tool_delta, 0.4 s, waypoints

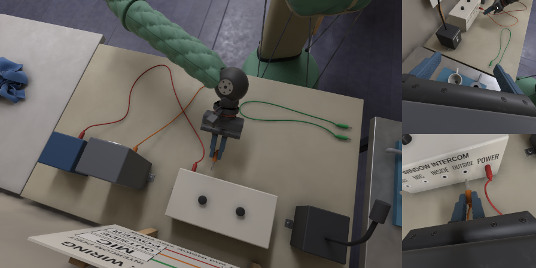R -1 651 157, -21 68 -71, -96 0 28, 12. L 545 432 109, -82 57 -12, -1 20 98, 110. Camera 1529, -7 95 32, 100 7 0

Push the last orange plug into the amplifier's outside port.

R501500507500500500488 L500501500500500500500
